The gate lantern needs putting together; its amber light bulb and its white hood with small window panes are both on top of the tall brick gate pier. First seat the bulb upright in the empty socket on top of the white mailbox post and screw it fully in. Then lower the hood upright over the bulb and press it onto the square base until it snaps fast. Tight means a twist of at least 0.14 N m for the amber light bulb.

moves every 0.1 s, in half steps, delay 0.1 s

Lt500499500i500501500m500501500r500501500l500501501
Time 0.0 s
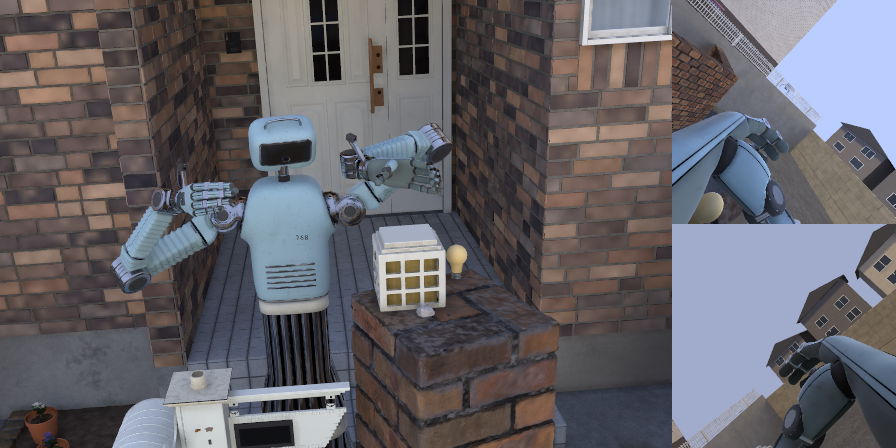C520 R428626661600502508508468406108t516523626i525655627m507655627r489656622l472656603e340699711 L536624660484510402402507516108t516477626i525345627m507345627r489344622l472344603e564626753

L500498500503500503500t500492502i500512500m500512500r500512500l500507503
L500498498506502510500t500490502l500509503
L503494497512504521500t500491501i500499500m500499500r500505500l500504501
L504492493519506533500t500492502i500505501m500503500r500502500l500502499
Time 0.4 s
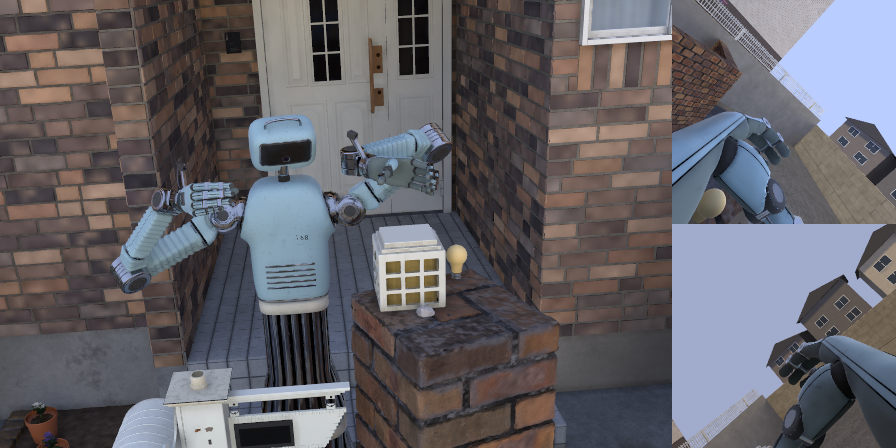C520 R428626661600502508508468406108t516523626i525655627m507655627r489656622l472656603e340699711 L536624659483512402402503517100t516471628i525355627m506354627r489354622l472351607e564626754

L505490489527508543500t500499500i500503500m500502500
L503490488532510550500t500499498i500504499
L503488488531512554500t500496498i500501500
L503488488530512556500t500487500i500506501m500504500
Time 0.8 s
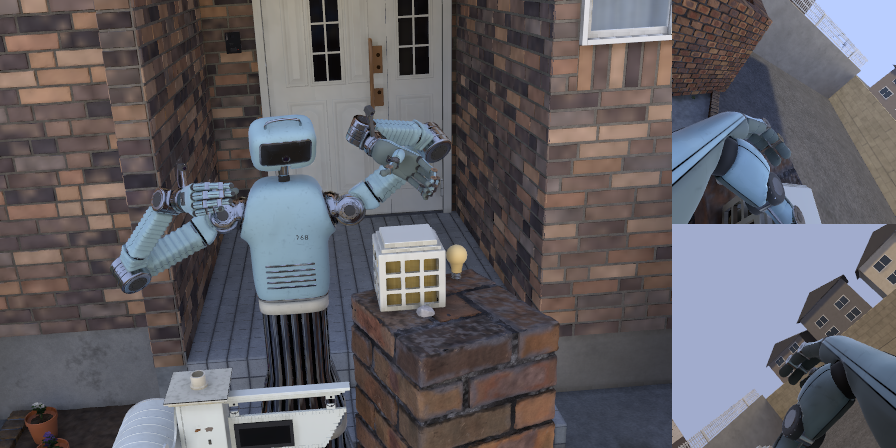C520 R428626661600502508508468406108t516523626i525655627m507655627r489656622l472656603e340699711 L537623657470524408409463520094t516467628i525357627m506356627r489356622l472354606e563625755

L503490488528510558500t500498501i500503501m500502500
L503492488525510559500t500494501i500505501m500504500
L502492490523510561500t500507498i500496499m500498500
L502492492519508562500t500505498
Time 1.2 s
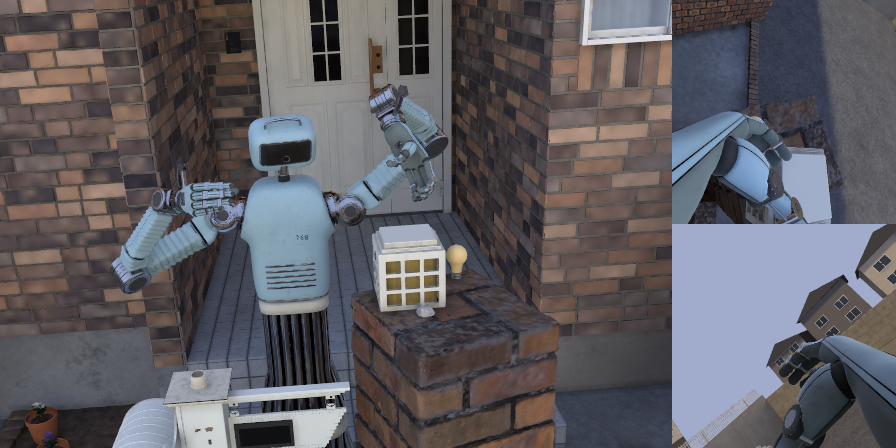C520 R428626661600502508508468406108t516523626i525655627m507655627r489656622l472656603e340700711 L536621655452525416436424514082t516459628i525362629m506359627r489356622l472353606e561622754

L501492494516506563500
L501492494514506563500
L499492494512504564500
L499492494510502564500
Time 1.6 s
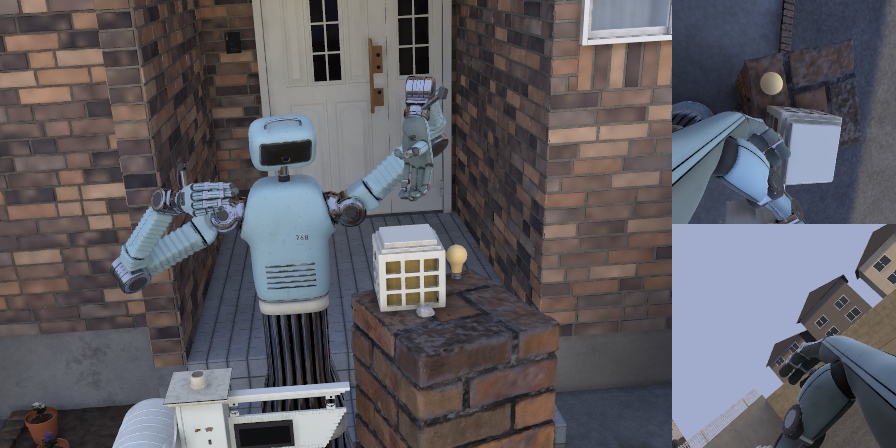C520 R428626661600502508508468406108t516523626i525655627m507655627r489656622l472656603e340699711 L536618653439508421480402505090t516464627i525357627m506357627r489356622l472353606e560622750

L501494496508500563500
L501494496508498565500
L500494498508496565500
L500494498506494565500
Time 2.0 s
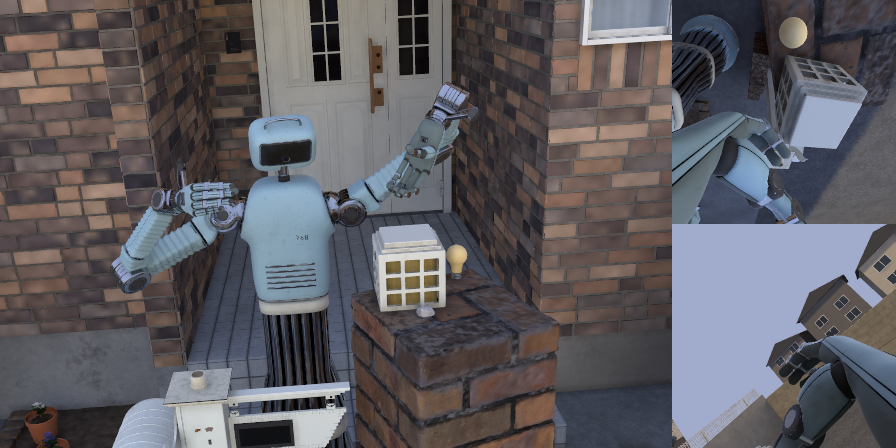C520 R428626661600502508508468406108t516523626i525655627m507655627r489656622l472656603e340699711 L536616652441487420523403499091t516464627i525357627m506357627r489356622l472353606e564627748

L500496498506492565500
L500496498506492565500
L500496500506490563500
L502496500506490563500
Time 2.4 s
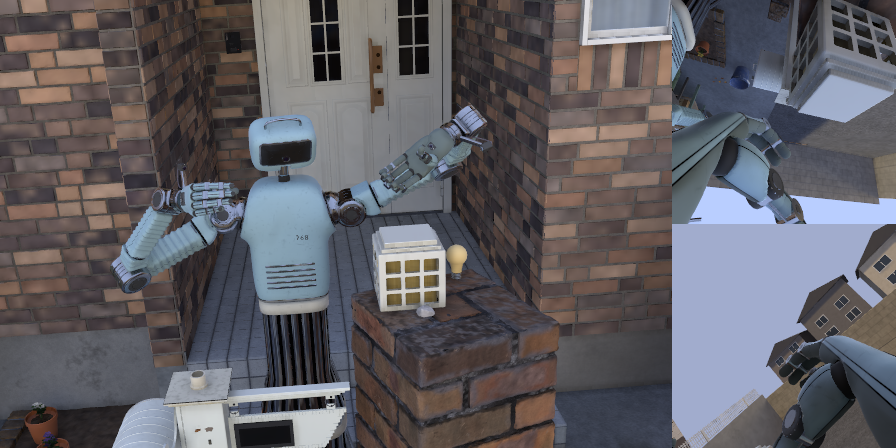C520 R428626661600502508508468406108t516523626i525655627m507655627r489656622l472656603e340699711 L537613651462463415571430498091t516464627i525357627m506357627r489356622l472353606e571639750

L502498502506488563500e526580520
L503500503508486563500
L505500505508486563500
L505500505508486563500
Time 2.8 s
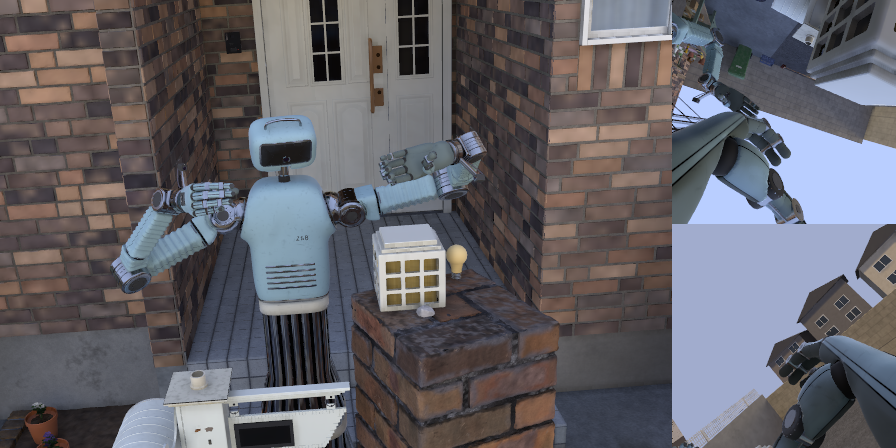C520 R428626661600502508508468406108t516523626i525655627m507655627r489656622l472656603e340699711 L540612651491456410596472504091t516464627i525357627m506357627r489356622l472353606e577656754

L505502503510486562500
L507504504513486560500
L509506506513484560500
L511510507515484561500
